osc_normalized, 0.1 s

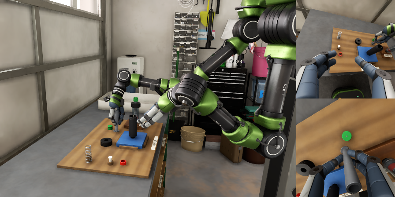R 707 -96 865, 0 0 -100, -34 -94 0, 6, tips 0 -12 144, 12 12 146, -12 11 146. L 502 231 1019, 70 -22 -68, -12 -97 19, 45, tips 0 32 146, 12 -31 147, -12 -31 147. Base. Camera 381 1000 1295, 14 -96 -25, -99 -15 3

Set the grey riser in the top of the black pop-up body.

[0.000, 0.000, 0.039, 0.000, 0.000, 0.000, 1.00, 0.000, -0.015, 0.005, 0.000, 0.017, 0.004, 0.000, 0.006, 0.000, 0.000, 0.000, 0.000, 0.000, 0.000, 0.000, 0.28, 0.000, 0.000, 0.000, 0.000, 0.000, 0.000, 0.000, 0.000, 0.000, 0.000, 0.000, 0.000]
